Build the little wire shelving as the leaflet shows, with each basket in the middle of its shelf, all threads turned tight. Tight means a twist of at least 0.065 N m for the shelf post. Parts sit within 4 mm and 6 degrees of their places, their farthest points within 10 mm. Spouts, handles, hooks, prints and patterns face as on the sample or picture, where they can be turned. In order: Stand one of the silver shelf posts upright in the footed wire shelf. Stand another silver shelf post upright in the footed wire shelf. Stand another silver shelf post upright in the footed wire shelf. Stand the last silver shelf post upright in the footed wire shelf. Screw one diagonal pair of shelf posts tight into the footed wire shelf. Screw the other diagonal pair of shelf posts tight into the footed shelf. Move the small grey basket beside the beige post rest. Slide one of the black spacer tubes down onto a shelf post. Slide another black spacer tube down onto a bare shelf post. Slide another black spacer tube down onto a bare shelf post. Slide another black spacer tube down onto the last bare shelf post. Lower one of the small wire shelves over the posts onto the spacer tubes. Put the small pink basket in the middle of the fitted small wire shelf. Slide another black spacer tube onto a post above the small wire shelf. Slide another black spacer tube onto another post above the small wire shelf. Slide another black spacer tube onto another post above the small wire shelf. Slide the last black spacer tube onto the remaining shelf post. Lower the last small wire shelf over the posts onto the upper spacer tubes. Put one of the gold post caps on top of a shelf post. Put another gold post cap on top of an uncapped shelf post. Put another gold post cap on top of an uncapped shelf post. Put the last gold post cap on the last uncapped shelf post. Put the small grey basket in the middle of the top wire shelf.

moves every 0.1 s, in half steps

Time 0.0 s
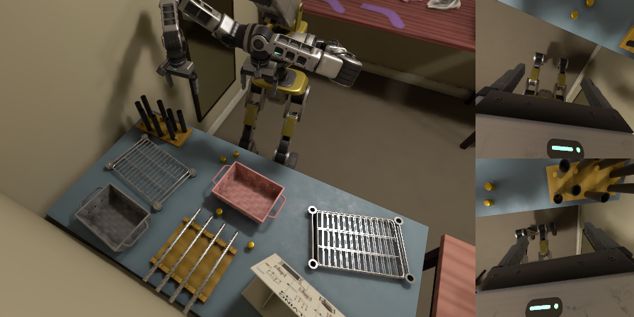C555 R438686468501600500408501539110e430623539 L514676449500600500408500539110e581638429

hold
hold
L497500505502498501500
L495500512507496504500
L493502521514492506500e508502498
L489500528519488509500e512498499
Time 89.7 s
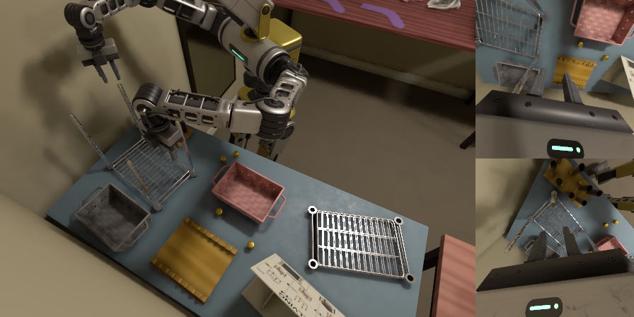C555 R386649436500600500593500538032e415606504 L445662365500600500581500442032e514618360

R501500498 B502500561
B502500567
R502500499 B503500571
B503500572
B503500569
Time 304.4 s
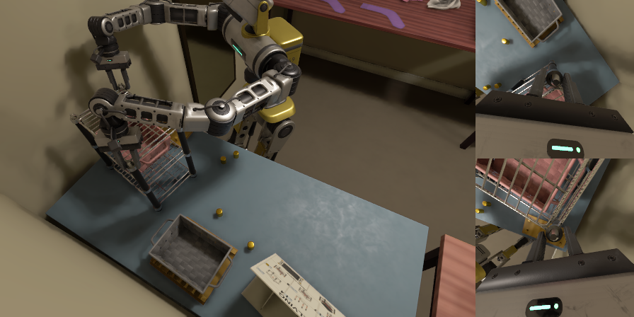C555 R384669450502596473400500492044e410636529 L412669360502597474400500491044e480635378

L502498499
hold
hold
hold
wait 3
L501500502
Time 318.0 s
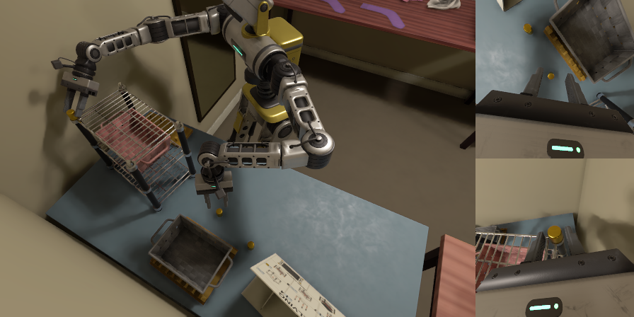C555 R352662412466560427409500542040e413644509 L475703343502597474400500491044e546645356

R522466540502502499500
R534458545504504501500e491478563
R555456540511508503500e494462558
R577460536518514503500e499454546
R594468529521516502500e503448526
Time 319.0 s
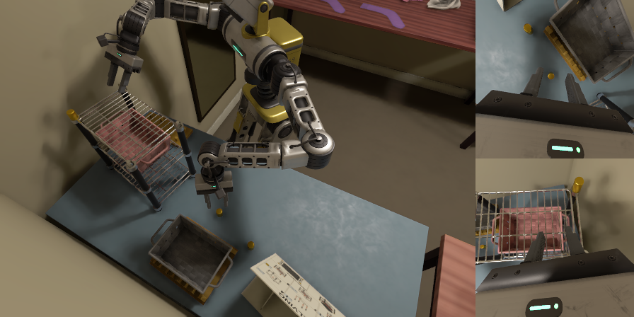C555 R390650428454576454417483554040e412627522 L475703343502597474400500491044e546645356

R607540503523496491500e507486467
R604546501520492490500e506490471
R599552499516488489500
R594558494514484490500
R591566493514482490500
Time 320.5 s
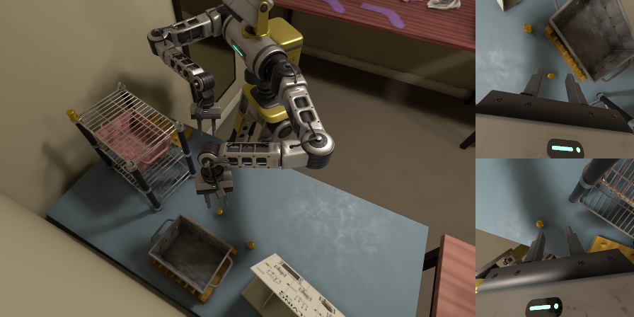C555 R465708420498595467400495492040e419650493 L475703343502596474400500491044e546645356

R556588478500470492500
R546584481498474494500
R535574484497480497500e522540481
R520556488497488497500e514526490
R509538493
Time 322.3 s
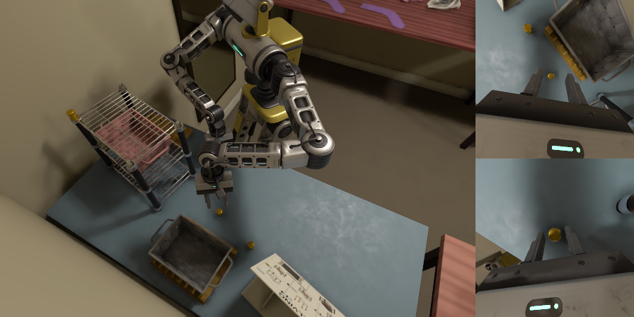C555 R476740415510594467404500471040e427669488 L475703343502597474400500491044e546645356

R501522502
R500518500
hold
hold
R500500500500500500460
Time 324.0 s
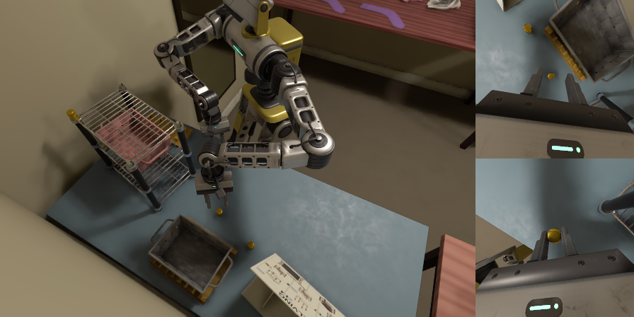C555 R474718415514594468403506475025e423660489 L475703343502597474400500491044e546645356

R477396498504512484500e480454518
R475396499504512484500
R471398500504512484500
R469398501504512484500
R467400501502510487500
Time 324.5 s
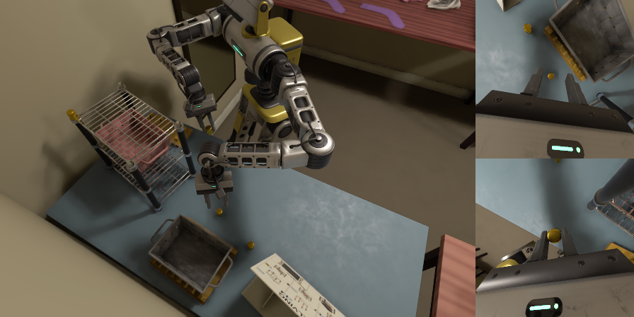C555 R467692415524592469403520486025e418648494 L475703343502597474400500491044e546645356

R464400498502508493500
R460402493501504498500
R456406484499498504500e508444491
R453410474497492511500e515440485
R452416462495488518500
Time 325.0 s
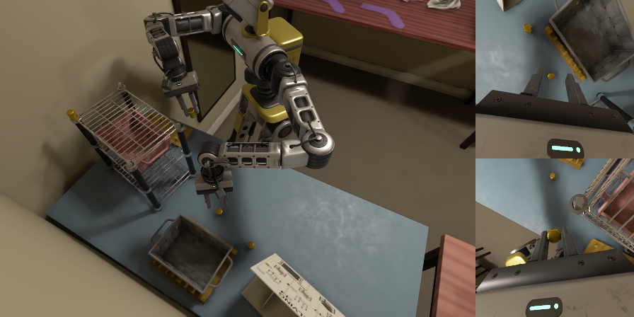C555 R454663410522592469403518485025e419634494 L475703343502596474400500491044e546645356

R451426452494484523500
R456448448494484523500
R464470454495486520500
R476496467496490514500
R487512483498496509500
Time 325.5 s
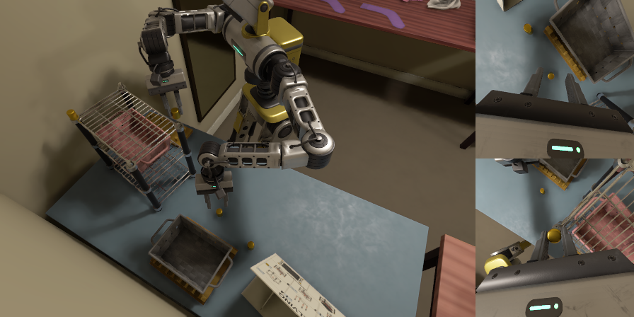C555 R445653399511594467404502473025e427626485 L475703343502596474400500491044e546645356

R494512493
R499506498498500501500
R500502500
hold
hold
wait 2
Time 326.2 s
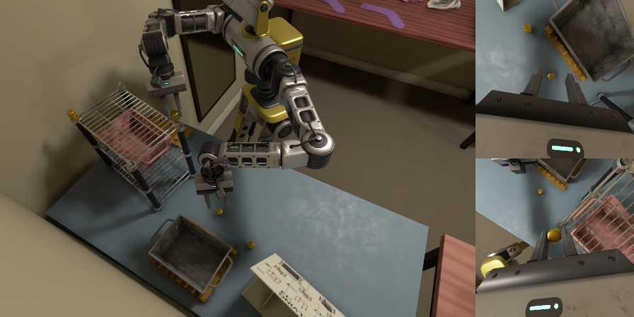C555 R444655398510594467404500472025e427626485 L475703343502597474400500491044e546645356

R502512499
R504526499
R504532499502500499500
R502534499
R502534499
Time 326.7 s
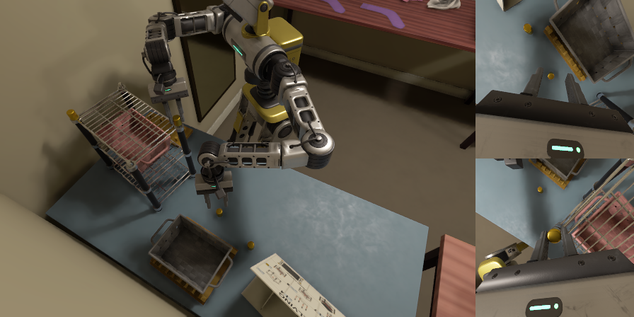C555 R445661399509594468404500473025e426630485 L475703343502597474400500491044e546645356

R502534499e493510506
R501544498e493516506
R501544498
R502536499
hold
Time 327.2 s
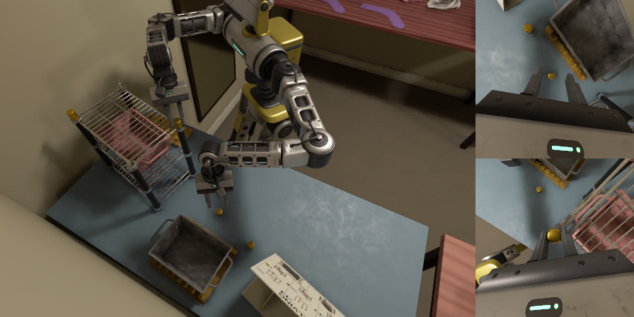C555 R445664399509593466404500473025e425631486 L475703343502596474400500491044e546644356

hold
hold
R501518498502500499500
R499504498500500500515
R500500500
hold
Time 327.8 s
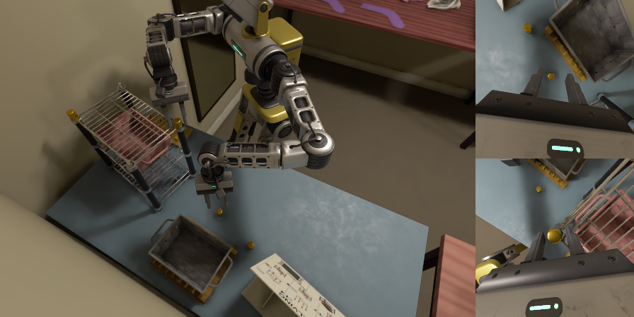C555 R445664399509594466404500473040e425631486 L475704343502597474400500491044e546645356

hold
hold
hold
R499486504 L510510493
R497470511 L520520484498498499500
R497456520 L535530471493494498500
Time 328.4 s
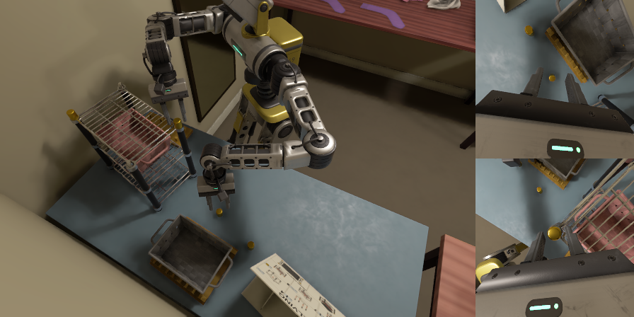C555 R444661400509593466404500473040e425630487 L477705342503596473400500491044e548645356

R496452530499500496500 L549536461489490497496
R499462554499502490500 L563540451479482493500
R501480577500506485500 L573542442471476492500
R497498592499510484500e456514585 L572546440466474491500
R495506599499516484500 L570548445464474491500
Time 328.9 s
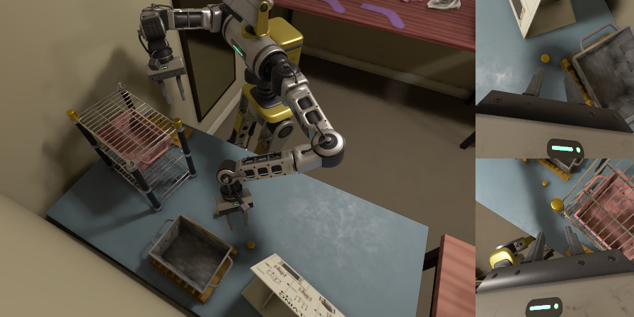C555 R444653417516592464403508477040e417629501 L495717327515588455404503473040e555647358

R490510603502522485500 L554552457471480494500
R484508604505530490500 L535556471480488497500
R482500605510542497500 L518548484489494499500
R483492602509554504500 L507532496496498499500
R490480595507564510500e510454580 L502516499
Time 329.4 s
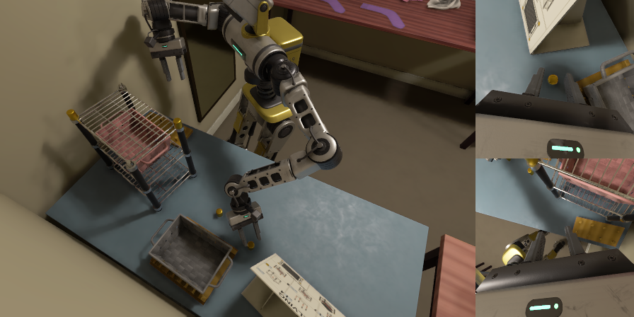C555 R440653445509592463402514512040e411630528 L504730320524579443408500462040e553650357

R496470587505568517500
R504466574501564518500
R509470562497554518500
R507478546497536511500
R505486532499518504500
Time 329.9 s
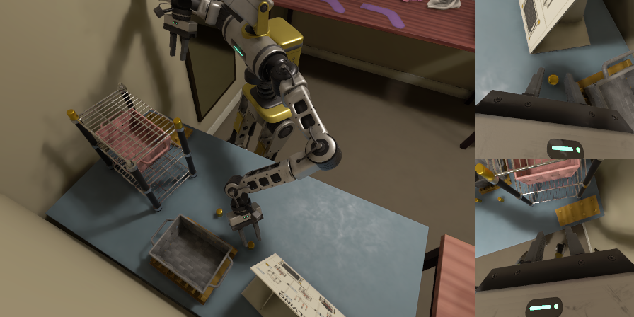C555 R440645464476591466420501560040e416617541 L504730320524579443408500462040e553650357

R502494516501508502500
hold
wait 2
R500500500
hold
hold
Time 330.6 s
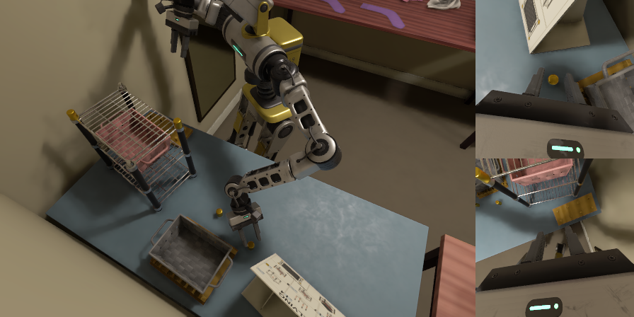C555 R441644466474591467422500563040e417616542 L504730320524579443408500462040e553650357

L498512501
L498524501
L498536501e480504495
L496542501e474508495
R500500500 L496536499e478506496
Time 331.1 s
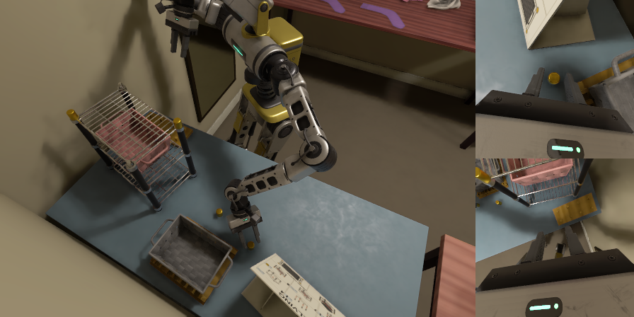C555 R441644466474591467422500563040e417616542 L503737320524579443408500462040e548652356

L500530500
L500522500
L502518499
L500510500
hold
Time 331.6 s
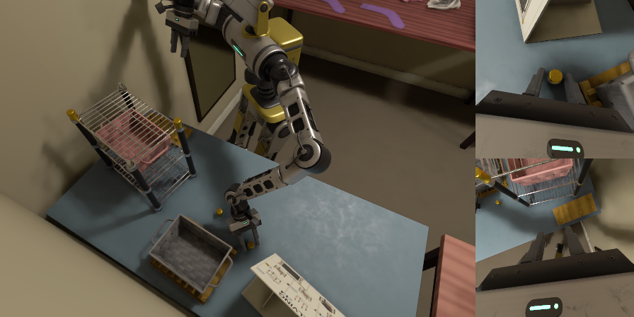C555 R441644466474591467422500563040e417616542 L503743320524579443408500462040e545654356

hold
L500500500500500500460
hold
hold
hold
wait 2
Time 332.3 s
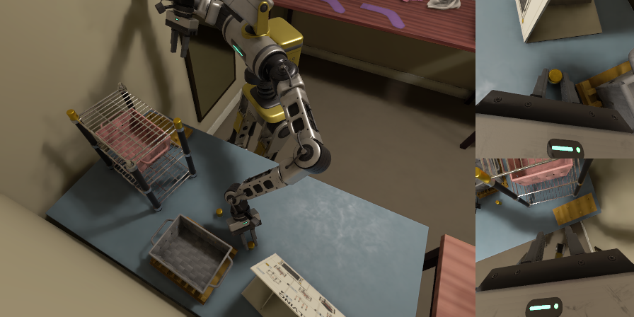C555 R441644466474591467422500563040e417616542 L503743320524579443408500462025e545654356

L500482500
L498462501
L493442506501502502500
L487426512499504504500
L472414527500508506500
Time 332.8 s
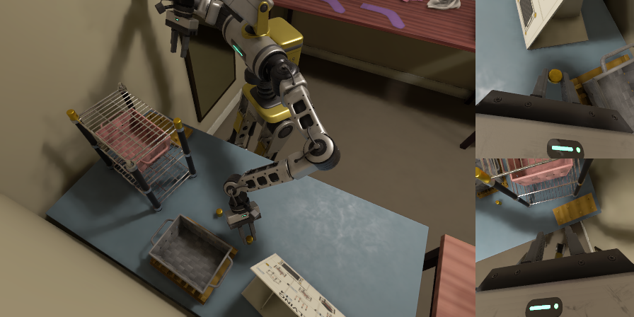C555 R441644466474591467422500563040e417616542 L501729323520579443407498464025e552650357

L459410539500512506500
L451410545500516506500
L445414549500520508500
L442418552500522508500
L438420553500522506500
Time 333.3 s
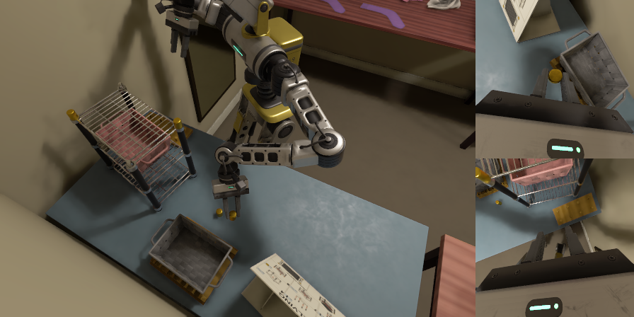C555 R441644466474591467422500563040e417616542 L486704336504580440402491482025e555647358

L437422555500524506500
L435426556500526506500
L433428558499526504500e454480492
L432428561499528504500e448476492
L430430562497530505500e443472496
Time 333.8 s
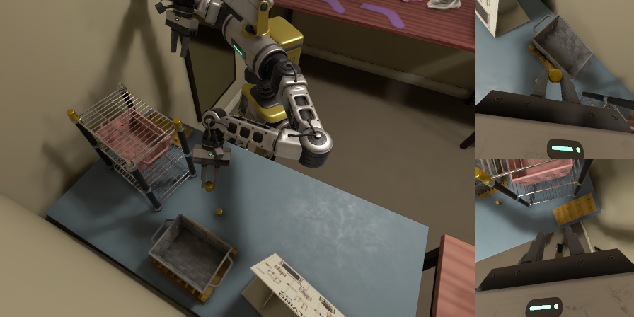C555 R441644466474591467422500563040e417615542 L470685351486580441401486504025e544642355

L430434562497532503500
L429434564496532501500
L429438566496532501500
L427440566494534502500
L426442569494536500500
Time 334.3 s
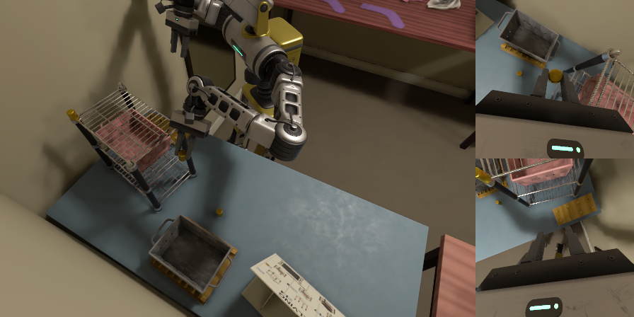C555 R441644466474591467422500563040e417616542 L448666371465577446409486539025e525635356

L427444571494536500500e431462520
L425448573493536498500e430458526
L426452575493538498500
L426456577495538497500
L425458580495538497500
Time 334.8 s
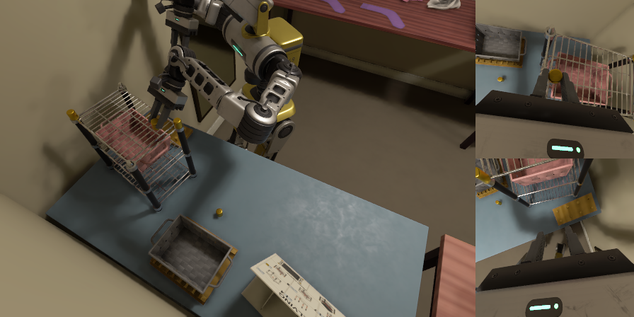C555 R441644466474591468422500563040e417616542 L427652391450575457428492569025e506625363

L426462582493538498500
L426466583493540498500e440472546
L427472585493540496500
L427478587495538495500
L428484591497538497500
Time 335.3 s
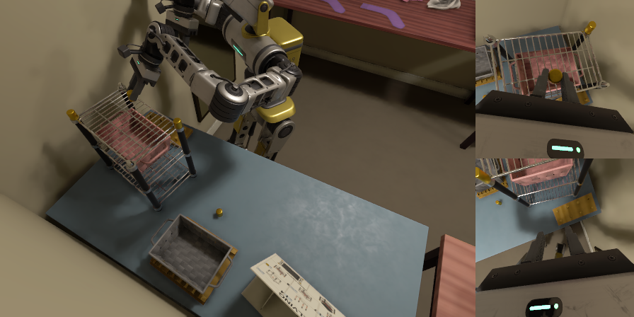C555 R441644466474591467422500563040e417616542 L406644415440575473458499591025e488619376

L431492593497538497500
L433498594497538497500e449498560
L434508596499538496500e453502561
L437518593501534496500
L447532584503530495500
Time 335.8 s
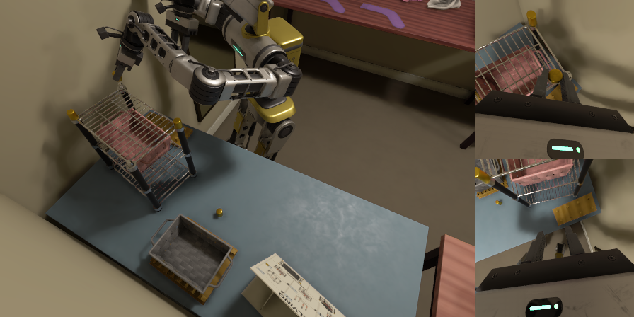C555 R441644466474591467422500563040e417616542 L390646439438578492488502599025e473620394

L457540568503524497500
L475540543502514499500
L489532520500506500500
L496518507
L500506500502500499500
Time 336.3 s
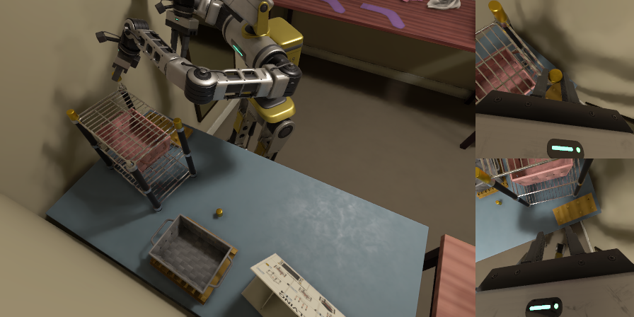C555 R441644466474591467422500563040e417616542 L383654450438579500501501600025e468626401

L501502498
hold
L500500500
hold
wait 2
L496510501
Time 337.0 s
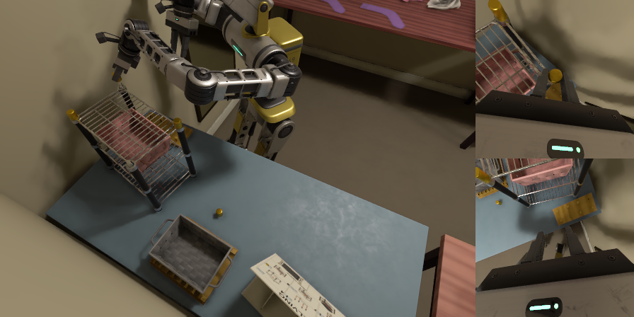C555 R441644466474591467422500563040e417616542 L383654450438579501501500600025e468626400

L493522504
L495530504
L498532501
L500534500e500510494
L500532500
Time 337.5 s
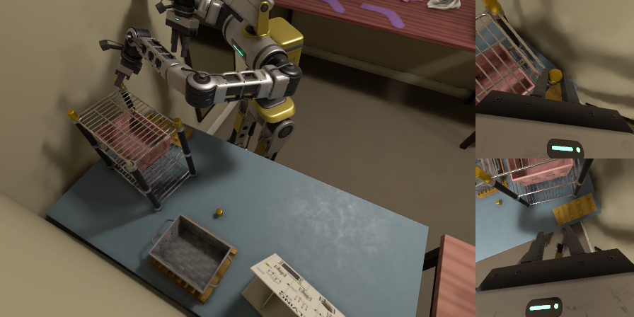C555 R441644466473591467422500563040e417616542 L382661450438578501501500600025e467629400

L498540499
L498538499
L499530498
L498532499
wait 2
L498516499499500498500
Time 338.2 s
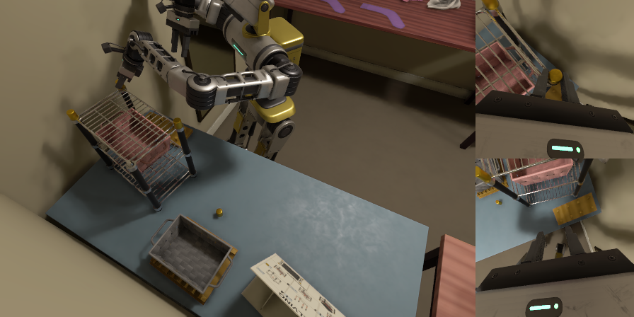C555 R441644466473591467422500563040e417616542 L382663450437577501501500600025e467630399

L498504501500500500515
L498502501
L498500501
L500498500
hold
hold
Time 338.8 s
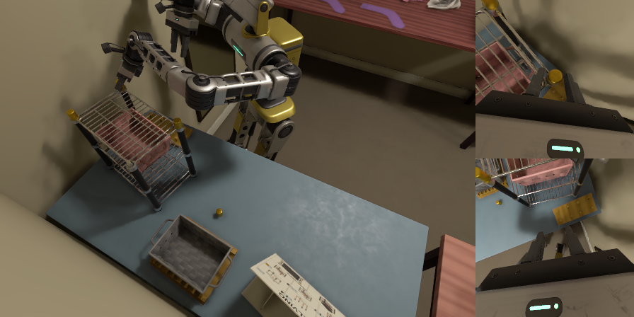C555 R441644466474591467422500563040e417616542 L382663450437577501501500600040e467630399

hold
L512486499
L525470499
L536456496500498500500
L546446487499494498500
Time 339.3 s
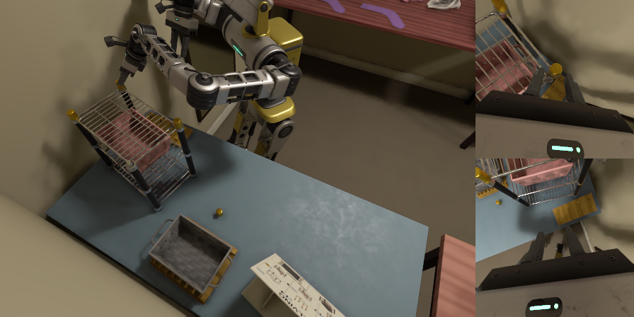C555 R441644466474591467422500563040e417616542 L388656450437577500500500600040e469627397

L555438468503484495500e528454475
L562434447504472493500e535454469
L563442430506466492500e538464464
L562454418506462492500e542472459
L563468409507460490500e546480456
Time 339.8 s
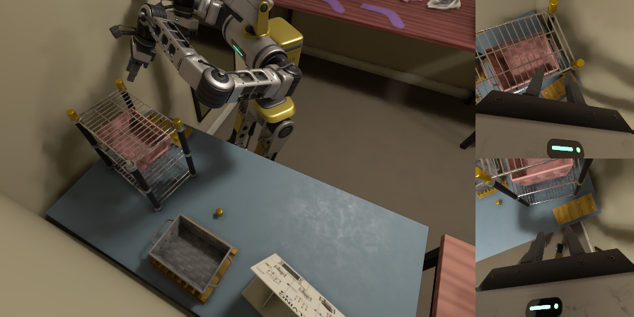C555 R441644466474591467422500563040e417616542 L404642435442581488475497597040e479617387

L564482405509460489500e546490451
L564496403507460490500e550500448
L564508403507462490500e552508448
L562520405507464490500e556516447
L563532407508466491500e558522448
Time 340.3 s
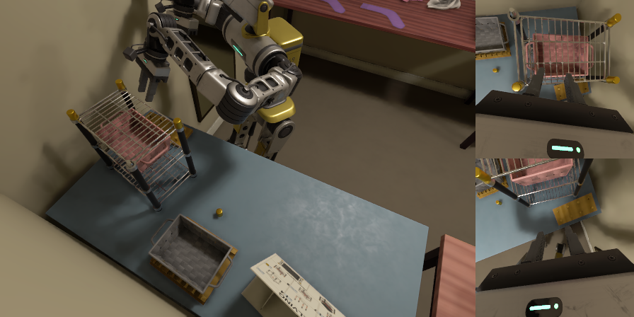C555 R441644466474591467422500563040e417616542 L423642406458587476439493579040e493617373

L562544412508470491500e560530449
L559550417506472492500e560534454
L559558423504474493500e561534460
L558564427504476493500
L555570430504480493500
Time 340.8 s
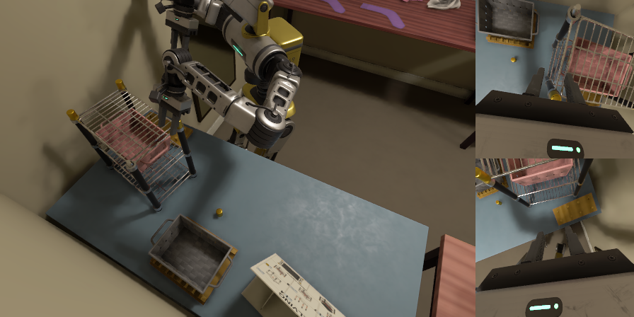C555 R441644466474591467422500563040e417616542 L440658384471591472421494561040e511627361

L552576435505482495500
L552580442503482495500
L553582445500484494500
L550586448501486496500
L548590451501488496500
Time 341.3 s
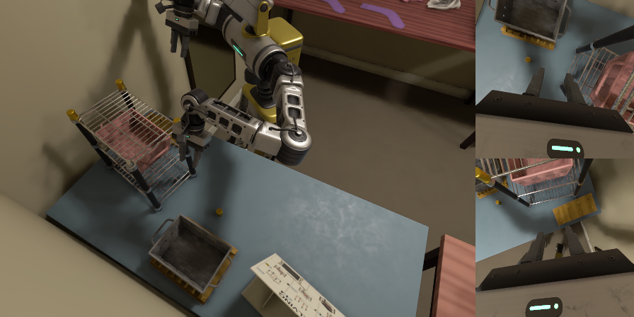C555 R441644466474591467422500563040e417616542 L454681368479593470412496548040e529639355

L548590455501490496500
L545592460501490496500
L542596465501492498500e546522501
L541598468499494498500e540514503
L540598472499494498500
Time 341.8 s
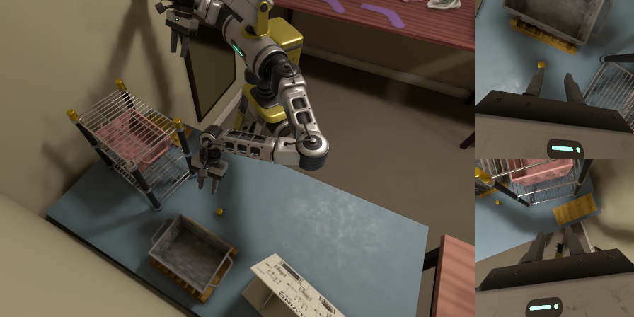C555 R441644466474591467422500563040e417616542 L466705359484594469409499541040e543646355

L537598475499494498500
L529594479
L523584485499498498500
L514562492
L507540496
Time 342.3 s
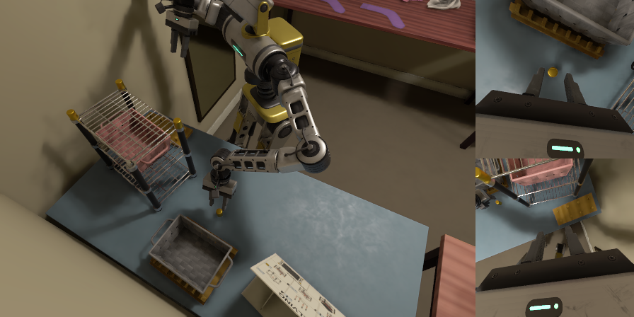C555 R441644466474591467422500563040e417616542 L473730354487594468408500538040e546651356

L502520499
hold
hold
hold
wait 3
L500512500
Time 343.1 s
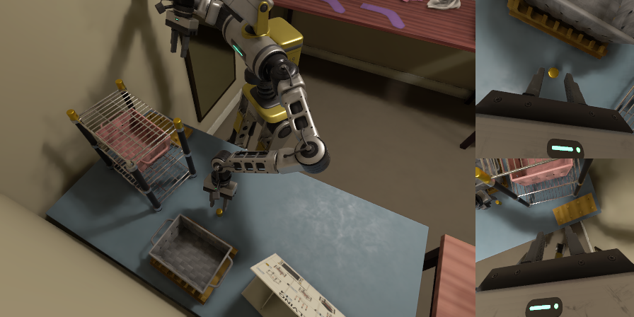C555 R441644466474591467422500563040e417616542 L473731354487594468408500539040e545652356

L500524500
L500536500
L500540500
L500536500
L500528500
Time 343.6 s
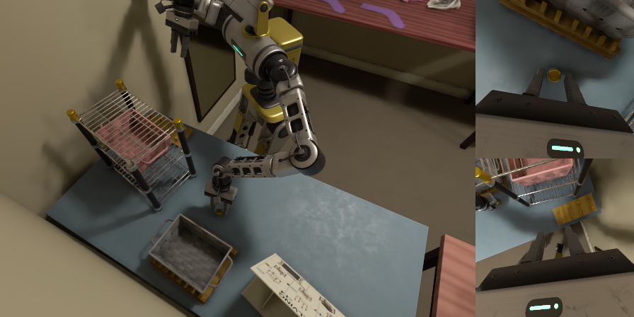C555 R441644466474591467422500563040e417616542 L473741354487594468408500538040e542655356

L500522500
L500516500
L500510500
hold
hold
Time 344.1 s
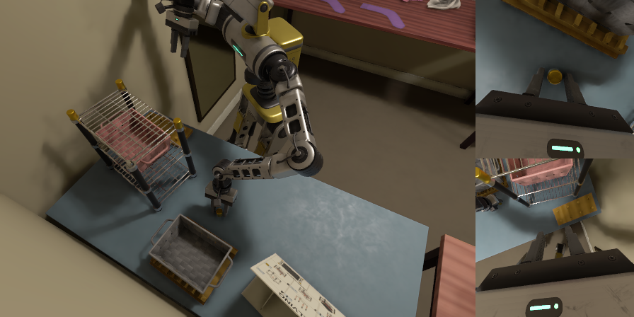C555 R441644466474591467422500563040e417616542 L473744354487594468408500539040e541656356

L500500500500500500460
hold
hold
hold
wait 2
L500484500
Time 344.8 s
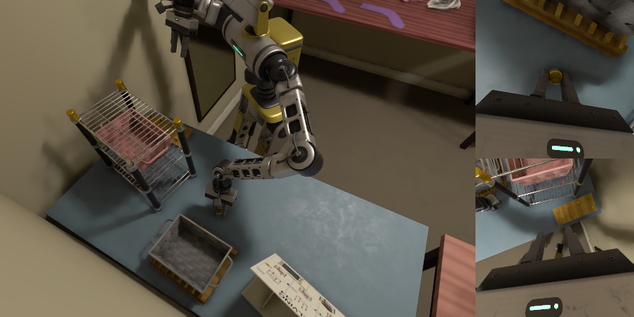C555 R441644466474591467422500563040e417616542 L473744354487594468408500539025e541656356

L500464500
L498444501
L494430502
L484414501500502500500e512474499
L473404501500504500500e501474498
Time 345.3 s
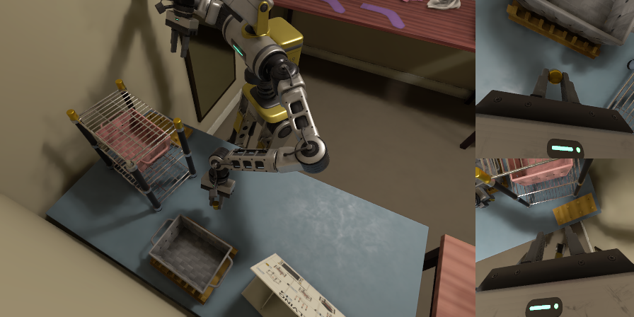C555 R441644466474591467422500563040e417616542 L471724354486594468408500540025e545651356

L466402504502504499500e489478497
L458404506500506500500e478480496
L452406505500506500500e465480495
L448408507500506500500e455478494
Re502498499 L444410508500508500500e449474498
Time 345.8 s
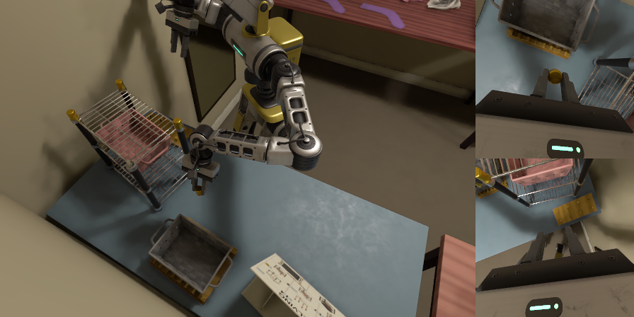C555 R441644466474591467422500563040e417616542 L458698356484594470411500545025e538645355

L442412508500508500500
L441412506500508500500
L440412507500508500500
L438414507500508500500
L436416508498510501500
